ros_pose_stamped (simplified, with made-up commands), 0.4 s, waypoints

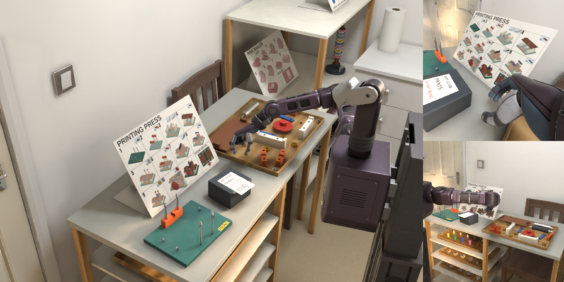R 459 -325 108, -1 44 -90, 100 5 1, 30, tips 13 18 105, 20 61 106, 5 61 105, -9 34 55, -18 33 50. Base. Camera 111 1154 1153, 25 -80 -55, -95 -30 0
pose: {position: {x: 0.4590, y: -0.3252, z: 0.1085}, orientation: {x: -0.670, y: -0.707, z: -0.160, w: 0.161}}
gripper: {position: 0.0302}
thumb: {thumb_x: 0.0130, thumb_y: 0.0180, thumb_z: 0.1045}
index: {index_x: 0.0199, index_y: 0.0606, index_z: 0.1055}
middle: {middle_x: 0.0052, middle_y: 0.0608, middle_z: 0.1052}
ring: {ring_x: -0.0086, ring_y: 0.0335, ring_z: 0.0554}
little: {little_x: -0.0177, little_y: 0.0327, little_z: 0.0498}
base: {forward: 0.0000, left: 0.0000, turn_left: 0.000}

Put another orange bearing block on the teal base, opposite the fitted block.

pose: {position: {x: 0.4045, y: -0.4438, z: 0.0983}, orientation: {x: -0.612, y: -0.760, z: -0.137, w: 0.169}}
gripper: {position: 0.0306}
thumb: {thumb_x: 0.0130, thumb_y: 0.0181, thumb_z: 0.1045}
index: {index_x: 0.0199, index_y: 0.0614, index_z: 0.1055}
middle: {middle_x: 0.0052, middle_y: 0.0613, middle_z: 0.1053}
ring: {ring_x: -0.0087, ring_y: 0.0335, ring_z: 0.0554}
little: {little_x: -0.0182, little_y: 0.0324, little_z: 0.0497}
